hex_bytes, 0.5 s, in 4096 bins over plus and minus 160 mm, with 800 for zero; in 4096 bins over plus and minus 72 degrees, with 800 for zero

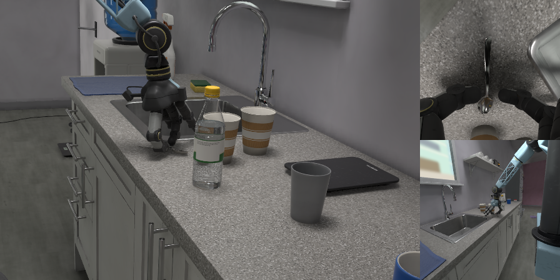R -81 424 1297, 17 99 1, 33 -6 94, 24, tips 0 -25 158, 30 122 160, 0 23 160, -30 123 159. Camera 606, 2 29 96, 100 -6 0

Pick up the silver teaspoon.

8147EF8A78028007FAD80800800800800800800800800800800800800
